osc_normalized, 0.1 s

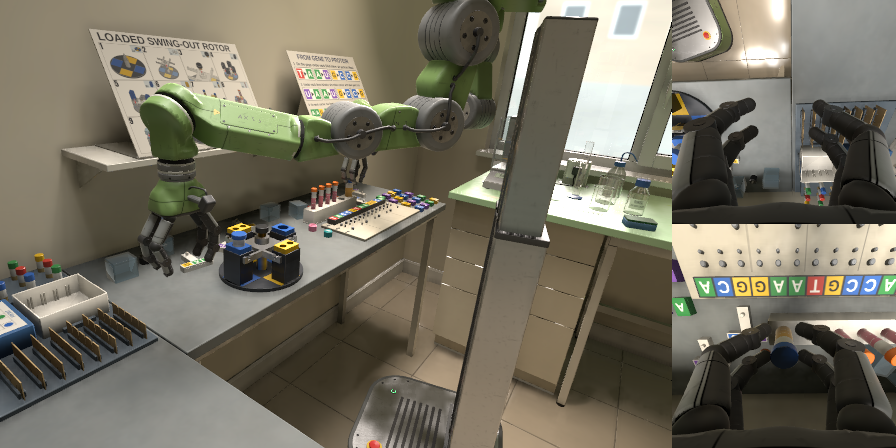R 450 -415 122, 1 0 -100, 24 97 0, 25, tips 19 -21 146, 18 20 146, -18 24 147, -18 -24 147. L 462 538 186, -1 0 -100, 31 95 0, 63, tips 18 39 146, 18 -40 146, -18 -40 147, -18 39 146. Base. Camera -13 1083 527, 31 -88 -35, -93 -35 7

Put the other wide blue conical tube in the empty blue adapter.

[0.001, 0.000, 0.010, 0.000, 0.000, 0.000, 0.57, 0.000, 0.000, 0.000, 0.000, 0.000, 0.000, 0.000, -0.009, 0.004, 0.000, 0.000, 0.000, 0.000, 0.000, 0.000, 0.000, 0.000, 0.000, 0.00, 0.000, 0.000, 0.000, 0.000, 0.000, 0.000, 0.000, 0.000, 0.000, 0.000, 0.000, 0.000, 0.000, 0.000, 0.000]
